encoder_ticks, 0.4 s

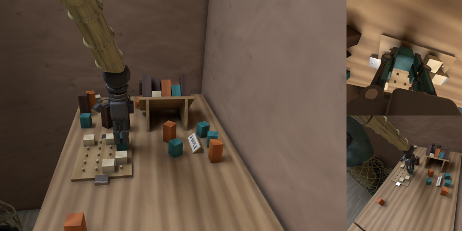R joints 135 30 14 117 -62 -35 70, 650 -289 68, 1 0 -100, -43 -90 -1, 37. Torso joints 654. Base. Camera 334 -1075 591, 50 73 -47, 83 -55 3
3588,2386,2204,3378,1346,1649,2847,37,654,0,0,2048

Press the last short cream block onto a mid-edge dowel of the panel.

3601,2389,2206,3381,1354,1639,2842,62,654,0,0,2048
